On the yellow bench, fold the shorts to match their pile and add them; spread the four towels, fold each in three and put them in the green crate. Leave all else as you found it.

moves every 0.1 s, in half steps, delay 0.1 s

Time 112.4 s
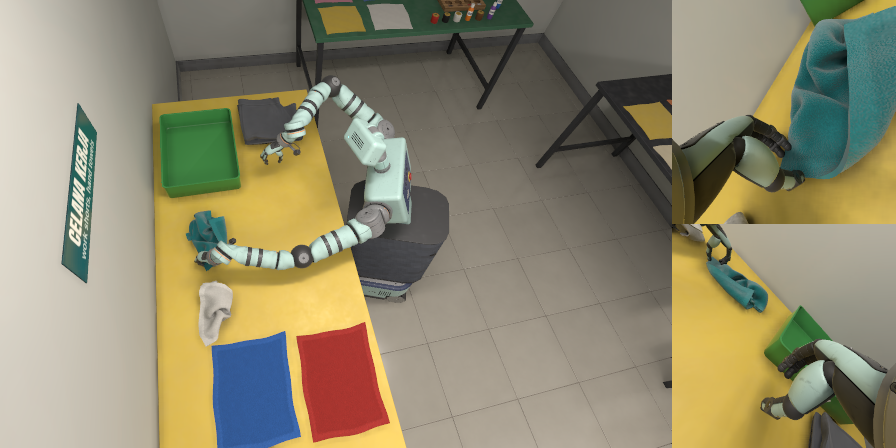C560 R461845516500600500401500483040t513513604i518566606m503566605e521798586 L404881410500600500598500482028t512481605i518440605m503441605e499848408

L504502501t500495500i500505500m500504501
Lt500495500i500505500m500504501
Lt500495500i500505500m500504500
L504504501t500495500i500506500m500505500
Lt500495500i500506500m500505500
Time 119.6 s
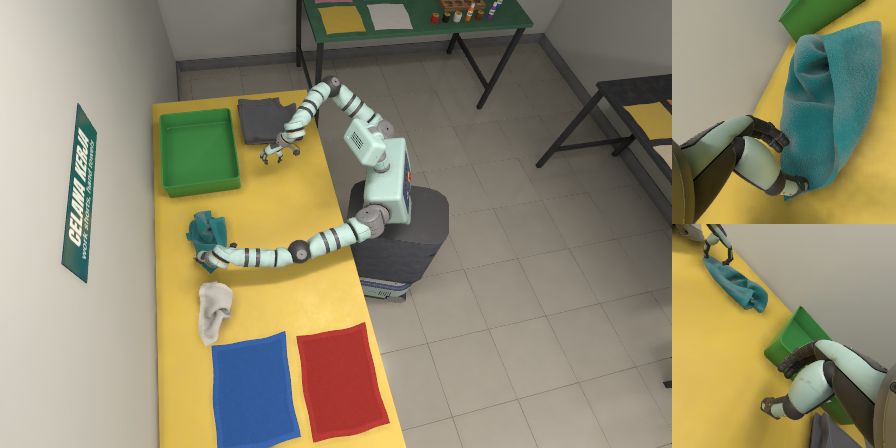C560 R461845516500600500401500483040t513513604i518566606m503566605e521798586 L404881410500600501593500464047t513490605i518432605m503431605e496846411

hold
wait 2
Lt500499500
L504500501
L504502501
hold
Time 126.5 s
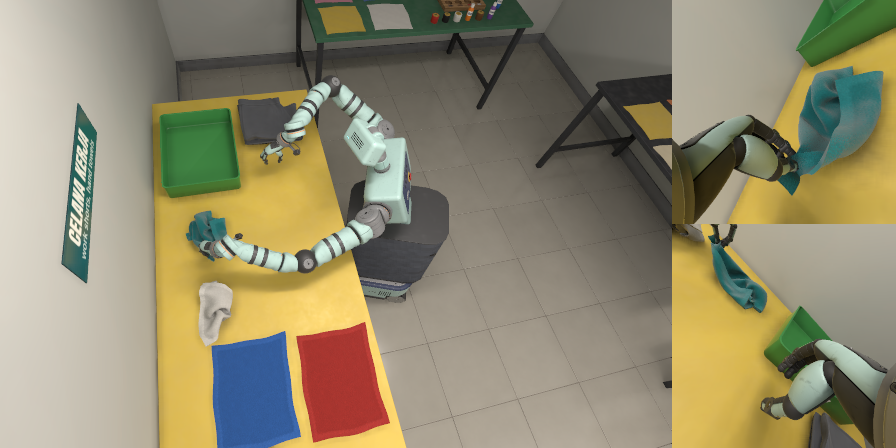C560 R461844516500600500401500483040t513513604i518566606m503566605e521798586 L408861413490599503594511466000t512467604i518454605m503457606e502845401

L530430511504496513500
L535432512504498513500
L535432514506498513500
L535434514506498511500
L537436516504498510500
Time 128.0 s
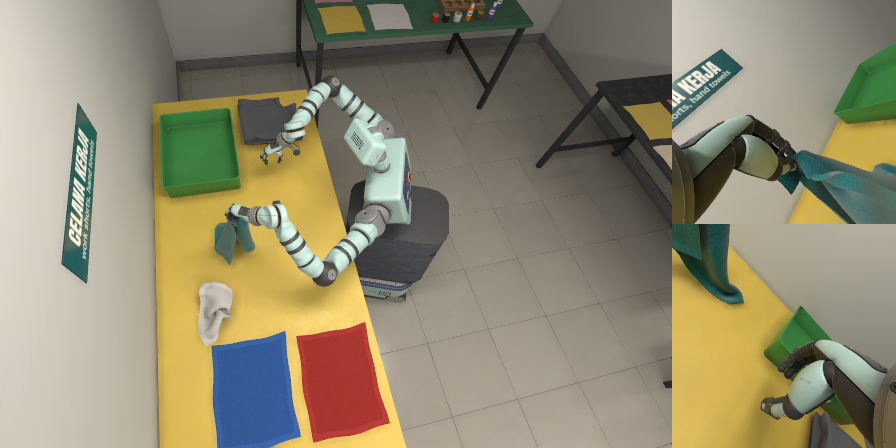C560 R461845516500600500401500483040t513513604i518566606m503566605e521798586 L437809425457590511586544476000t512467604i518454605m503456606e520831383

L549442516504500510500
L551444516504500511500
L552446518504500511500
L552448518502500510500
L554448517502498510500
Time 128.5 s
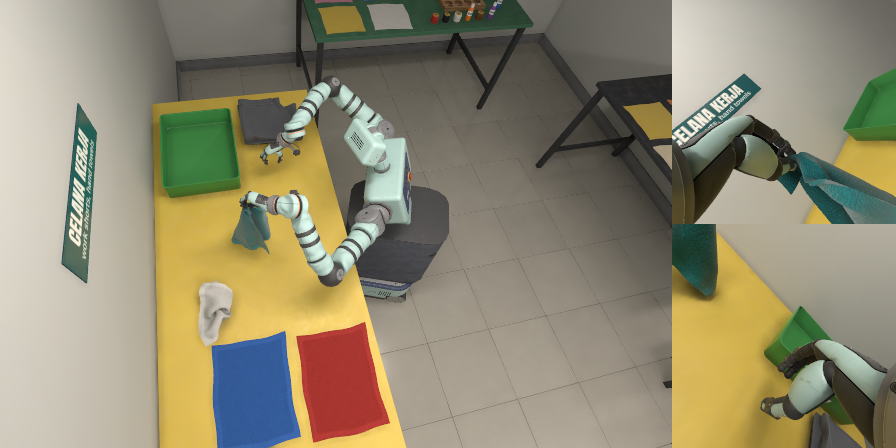C560 R461845516500600500401500483040t513513604i518566606m503566605e521798586 L450794429448584513582554478000t512466604i518454605m503456606e525824381

L556448517504498510500
L556450517504500510500
L556452519504500510500
L556454517502500510500
L547462514501500508500
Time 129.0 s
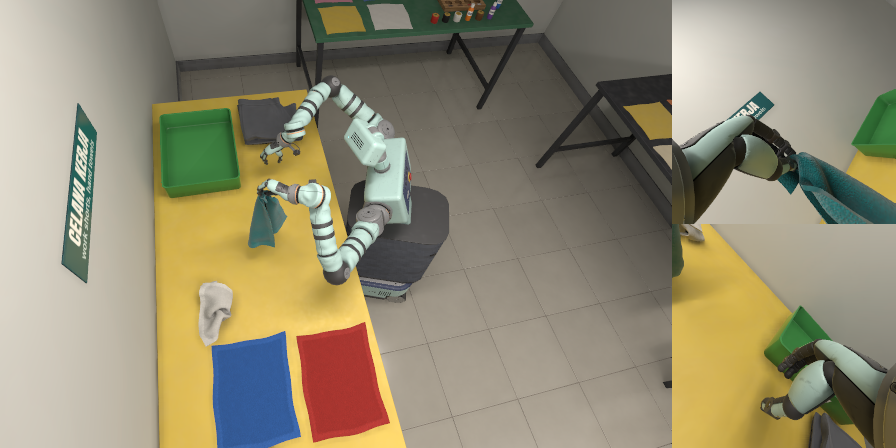C560 R461845516500600500401500483040t513513604i518566606m503566605e520798586 L465781434440579514576562481000t512466604i518454605m503456607e530818380

L535472512503500506500
L517484507
L507494503500500500500
hold
hold
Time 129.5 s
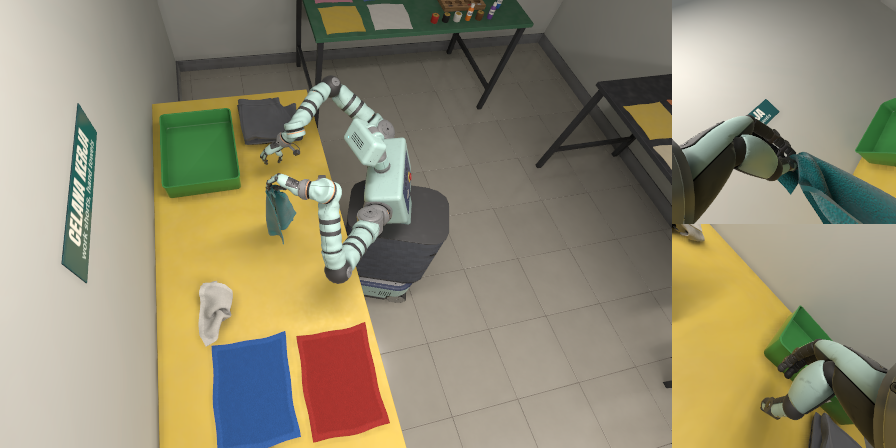C560 R461845516500600500401500483040t513513604i518566606m503566605e520798586 L471777435438577515575564482000t512466604i518454605m503456607e531815381

hold
hold
L502496502
hold
hold
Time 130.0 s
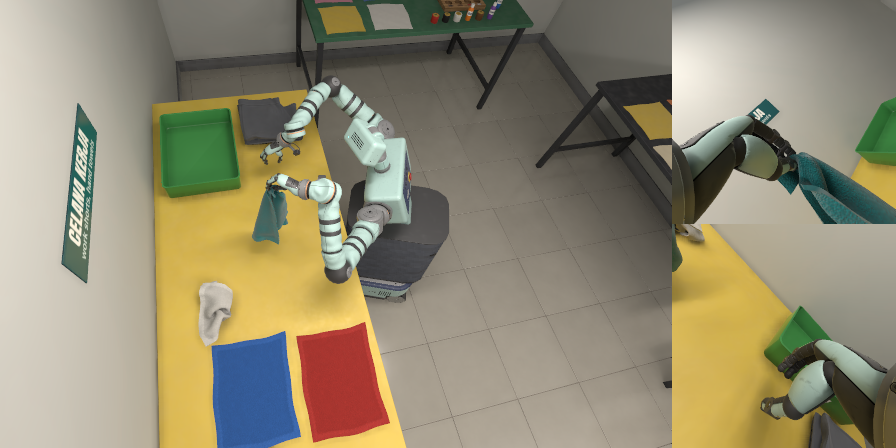C560 R461845516500600500401500483040t513513604i518566606m503566605e520798586 L470776435438577515575564482000t512466604i518454605m503456607e531815381

hold
hold
hold
hold
hold
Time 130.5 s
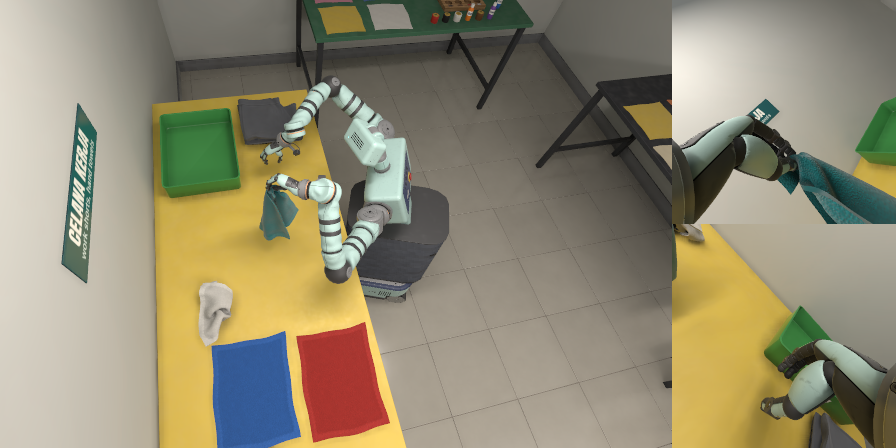C560 R461845516500600500401500483040t513513604i518566606m503566605e520798586 L470777435438577515575564482000t512466604i518454605m503456607e531815381

hold
hold
hold
hold
hold
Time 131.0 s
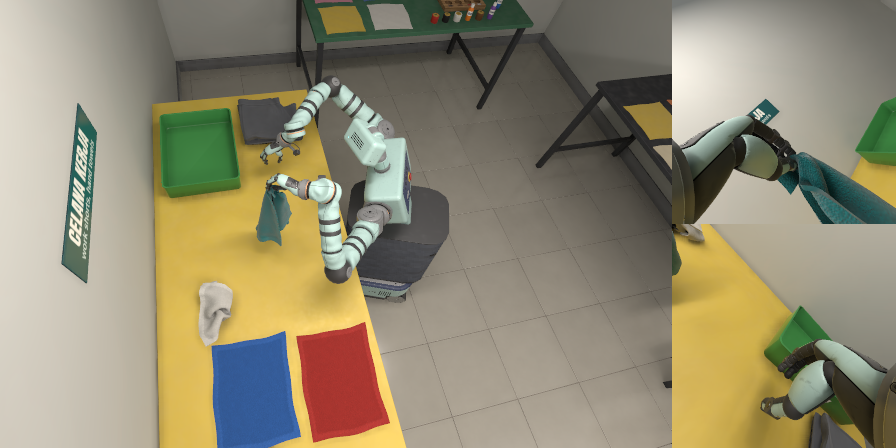C560 R461845516500600500401500483040t513513604i518566606m503566605e520798586 L470777435438577515575564482000t512466604i518454605m503456607e531815381

hold
hold
hold
hold
hold
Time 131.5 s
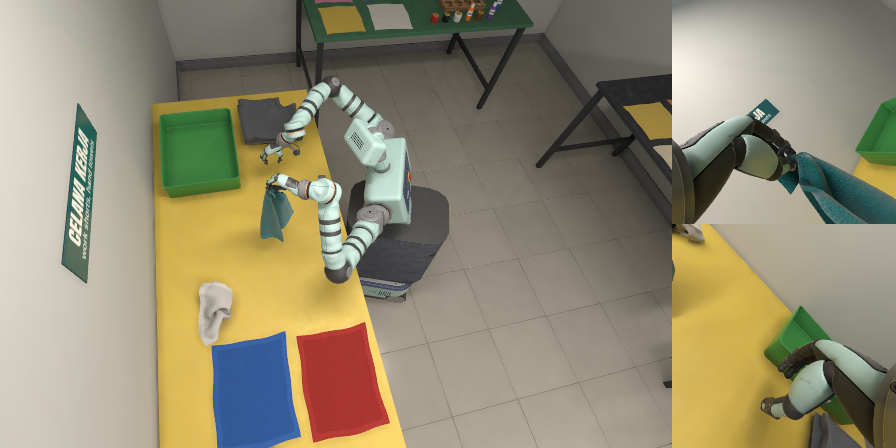C560 R461845516500600500401500483040t513513604i518566606m503566605e520798586 L470777435438577515575564482000t512466604i518454605m503456607e531815381

hold
hold
hold
hold
hold
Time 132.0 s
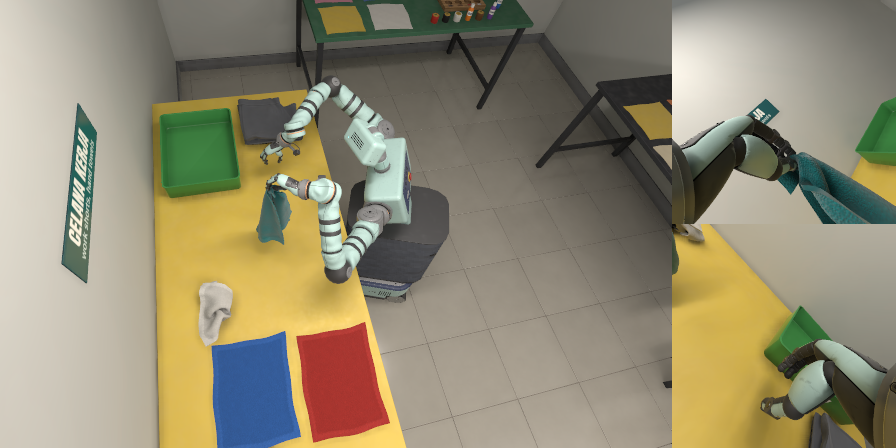C560 R461845516500600500401500483040t513513604i518566606m503566605e520798586 L470777435438577515575564482000t512466604i518454605m503456607e531815381

hold
hold
hold
hold
hold
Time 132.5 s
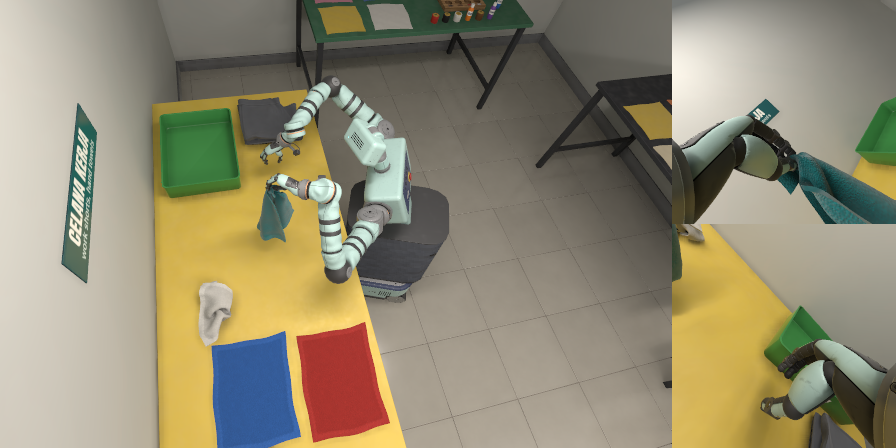C560 R461845516500600500401500483040t513513604i518566606m503566605e520798586 L470777435438577515575564482000t512466604i518454605m503456607e531815381

hold
hold
hold
hold
hold
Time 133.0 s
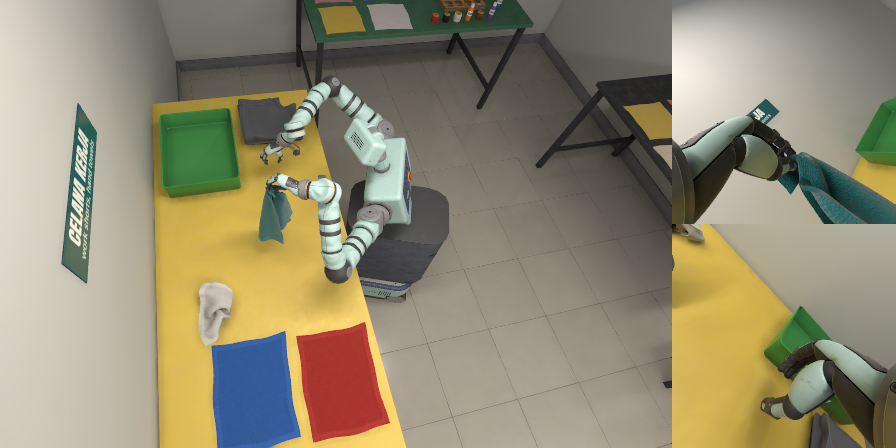C560 R461845516500600500401500483040t513513604i518566606m503566605e520798586 L470777435438577515575564482000t512466604i518454605m503456607e531815381

hold
hold
hold
hold
hold
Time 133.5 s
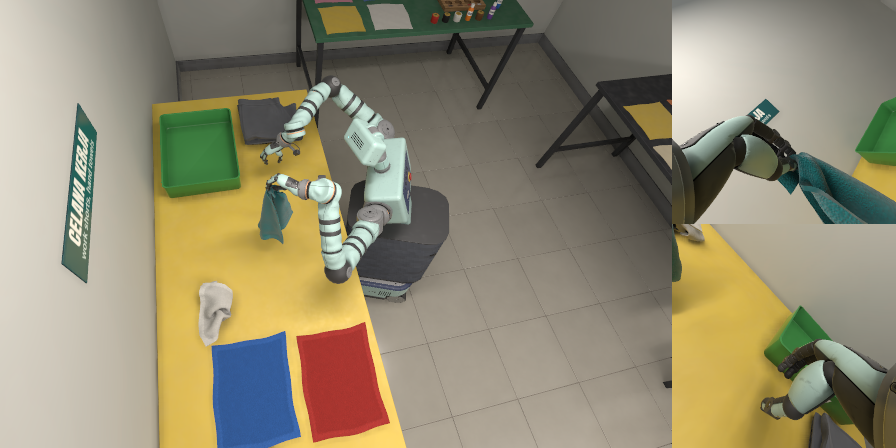C560 R461845516500600500401500483040t513513604i518566606m503566605e520798586 L470777435438577515575564482000t512466604i518454605m503456607e531815381

hold
hold
hold
hold
hold
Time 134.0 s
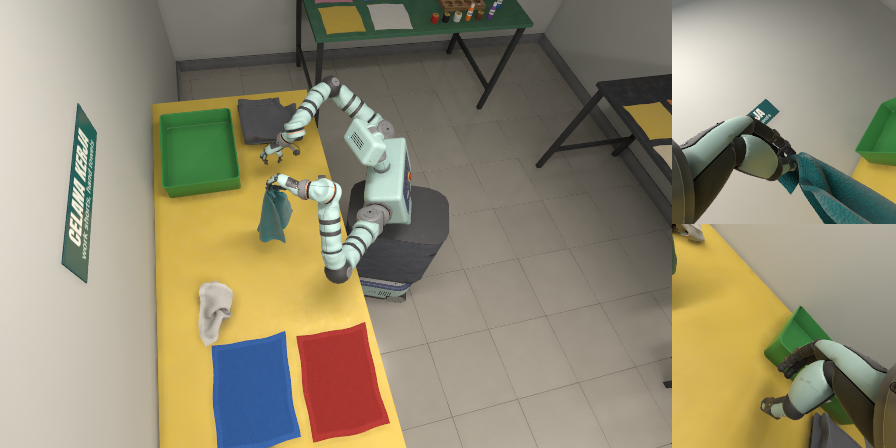C560 R461845516500600500401500483040t513513604i518566606m503566605e520798586 L470777435438577515575564482000t512466604i518454605m503456607e531815381

hold
hold
hold
hold
hold
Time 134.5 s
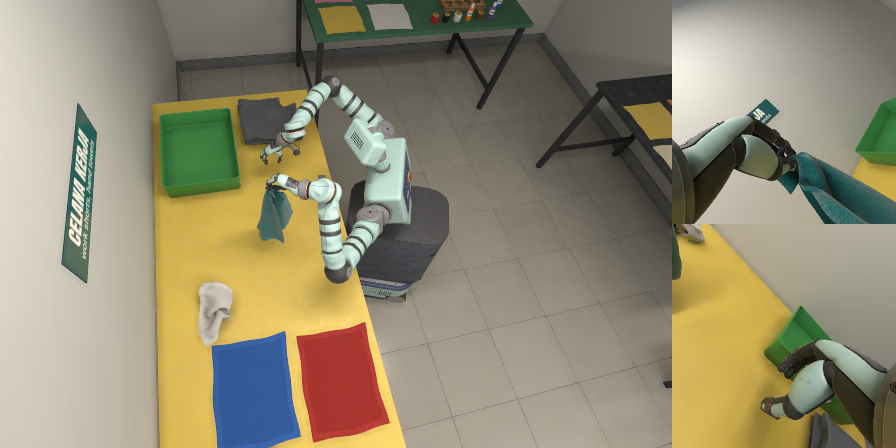C560 R461845516500600500401500483040t513513604i518566606m503566605e520798586 L470777435438577515575564482000t512466604i518454605m503456607e531815381

hold
hold
hold
hold
hold
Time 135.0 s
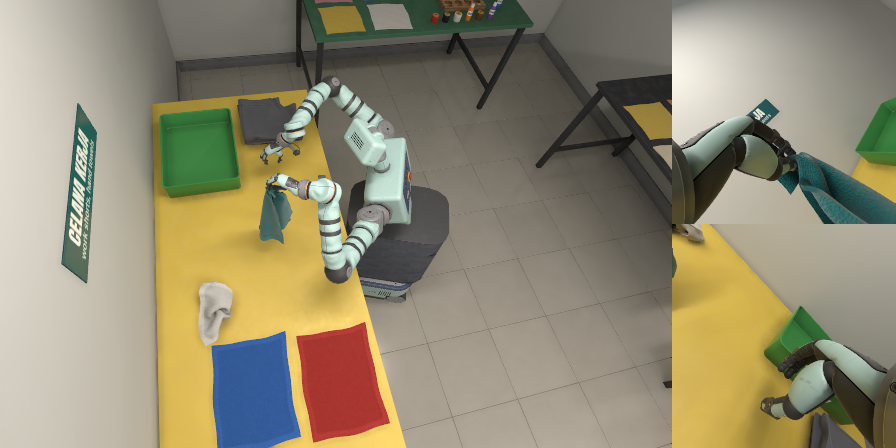C560 R461845516500600500401500483040t513513604i518566606m503566605e520798586 L470777435438577515575564482000t512466604i518454605m503456607e531815381

hold
R508492499494500499500t500497500i500502500m500502500
R511488496488498498500t500492500i500508500m500508500
R515484491479496495500t500490500i500510500m500510500
R520482488473496494500
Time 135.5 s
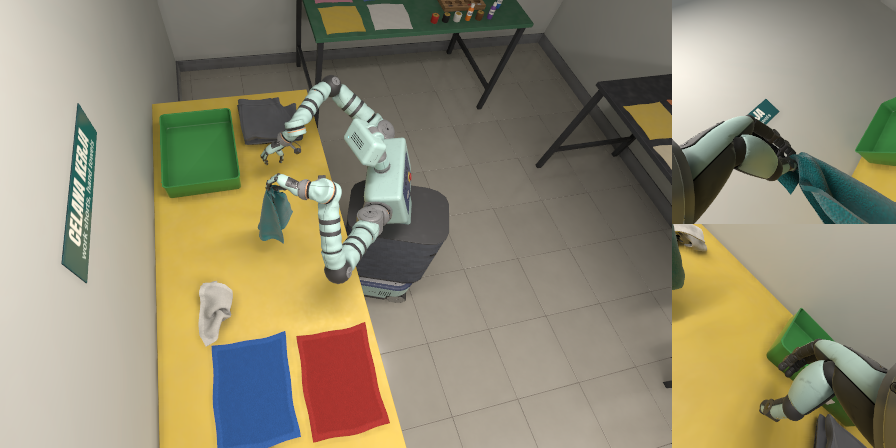C560 R462843515502600494402500482049t513509604i518570606m503570605e521799588 L470777435438577515575564482000t512466604i518454605m503456607e531815381

R522482486473496494500
R520480486473496494500
R520480485471496495500
R520482485471496495500
R520482485473496494500
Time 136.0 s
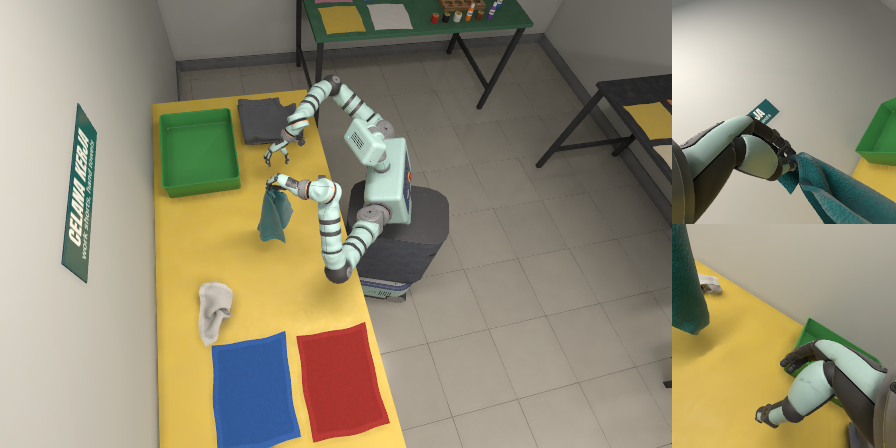C560 R468838509508594467402500478060t513503604i518576606m503576605e522804595 L470776435438577515575564482000t512466604i518454605m503456607e531815380

R520484485473496494500
R519484483470496493500
R517484483470496493500
R517484483473498494500
R517484481473500494500
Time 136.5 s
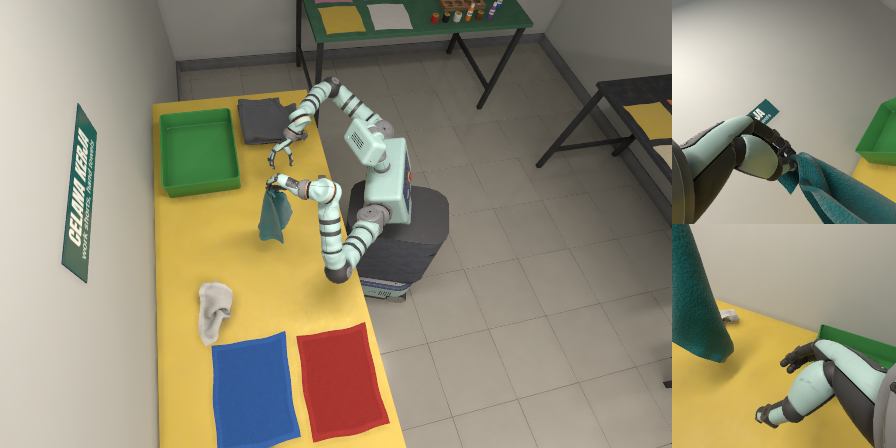C560 R473834504515582444403500475060t513503604i518576606m503576605e521811600 L470777435438577515575564482000t512466604i518454605m503456607e531815380

R519484479470500493500
R519486479470500493500
R517486481472500492500
R517486479472500492500
R518488477471498495500
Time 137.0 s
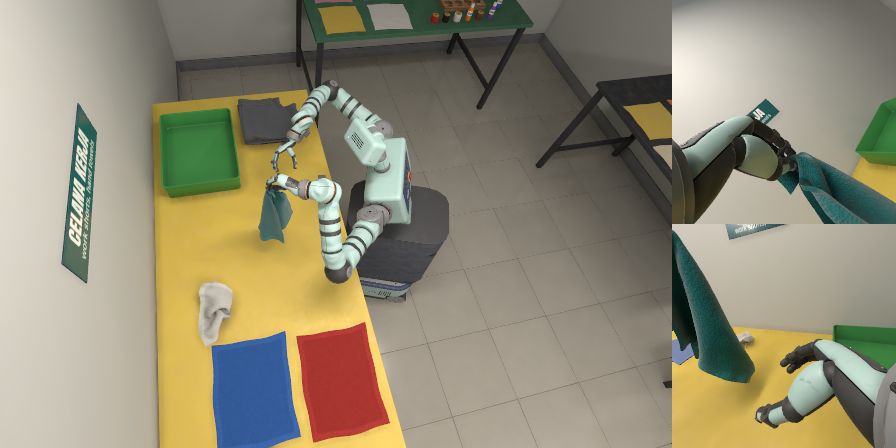C560 R477830497520563424403500475060t513503604i518576606m503576605e521819602 L470776435438577515575564482000t512466604i518454605m503456607e531815380

R516486477471500495500
R516486477472500492500
R516488477472500492500
R513492482477500494500
R510492486483500497500
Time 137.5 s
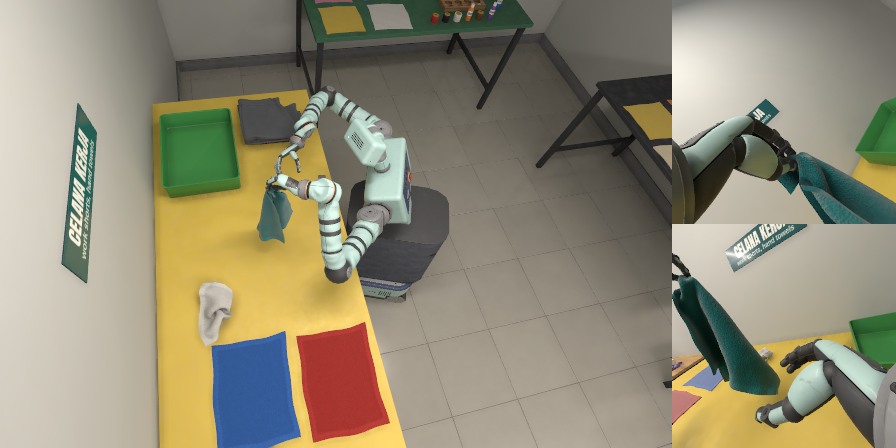C560 R481826490523539411403500475060t513503604i518576606m503576605e518827602 L470777435438577515575564482000t512466604i518454605m503456607e531815380

hold
hold
hold
hold
hold
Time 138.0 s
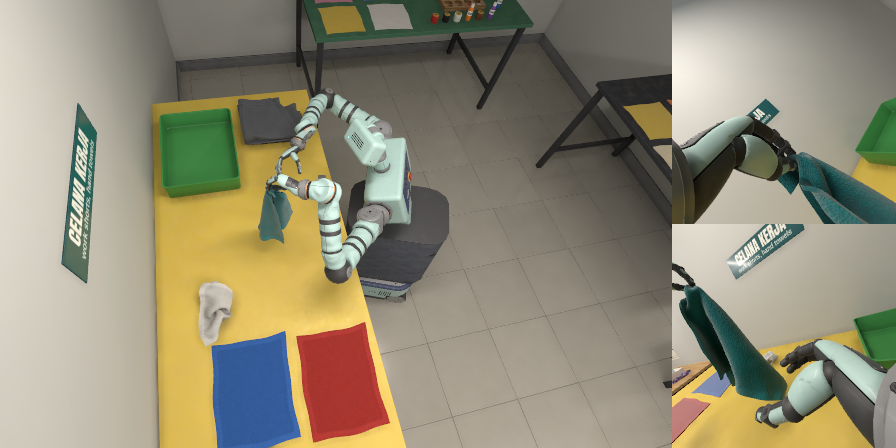C560 R482826488523534409403500475060t513503604i518576606m503576605e518830602 L470776435438577515575564482000t512466604i518454605m503456607e531815380

hold
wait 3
R504496499
hold
hold
hold
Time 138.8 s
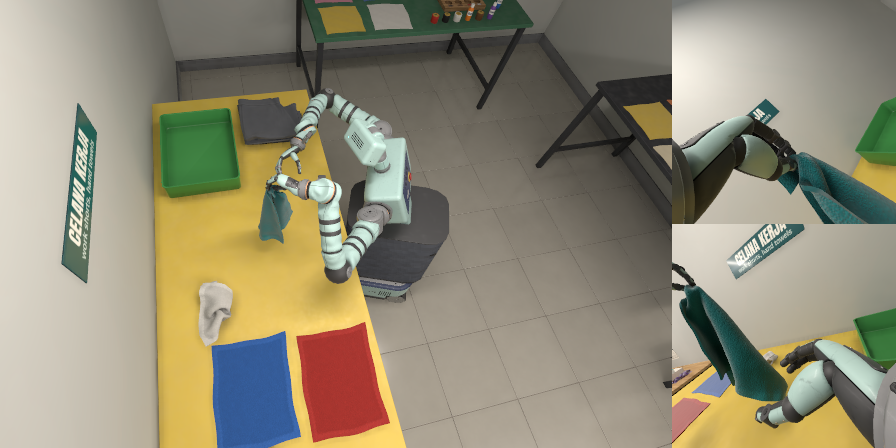C560 R482826488523534409403500475060t513503604i518576606m503576605e518830601 L470777435438577515575564482000t512466604i518454605m503456607e531815380

hold
hold
hold
hold
hold
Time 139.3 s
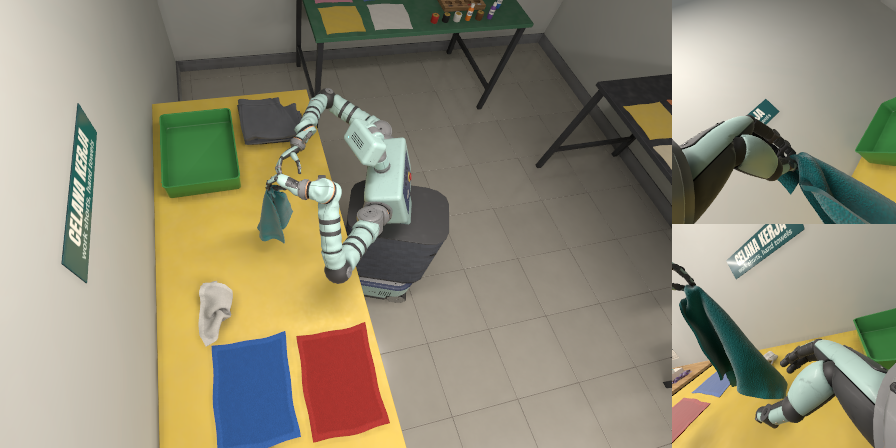C560 R482826488523534409403500475060t513503604i518576606m503576605e518830601 L470777435438577515575564482000t512466604i518454605m503456607e531815380

hold
hold
R507496491500504500500t500503500m500499500
R509492478500508500500t500506500i500497500m500495500e491488485
R510490466500510500500t500506500
R513488457500514500500t500505500i500497500m500495500
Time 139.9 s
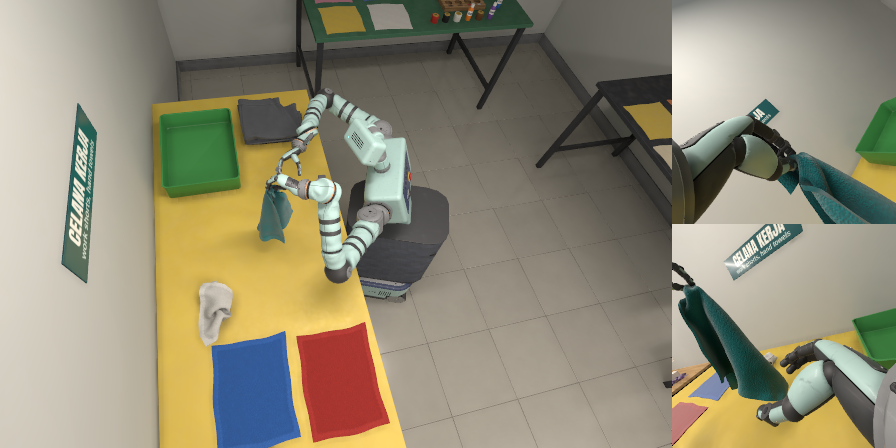C560 R482825485520534408402500479055t513506604i518574606m503573605e517828600 L470776435438577515575564482000t512466604i518454605m503456607e531815380

R512486453500516500500i500496500m500496500
R512486451498518500500
R514486453498518500500i500497500
R514484453500516500500t500504500i500499500m500499500
R514486453500516502500t499500500i500499500
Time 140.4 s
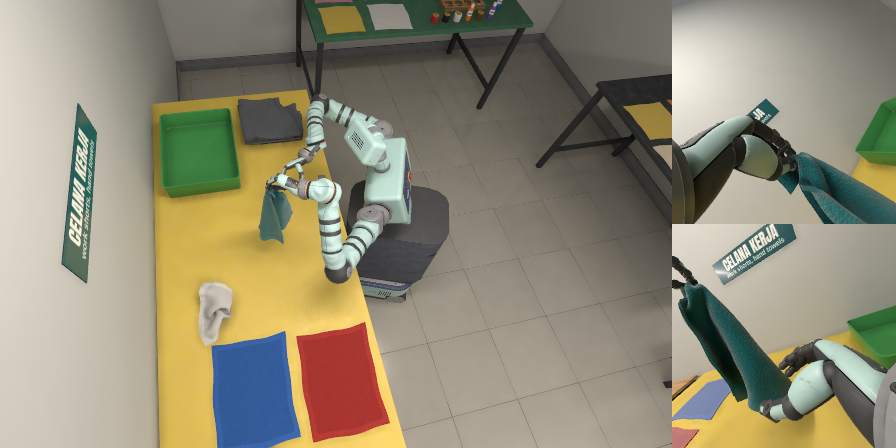C560 R485822471505534406400500494047t513510604i518570606m503569605e510825587 L470777435438577515575564482000t512466604i518454605m503456607e531815380

R512488453500518502500
R512486453500518500500
R513486455500516500500t500499500
R510488466500512500500
R510490476498508500500
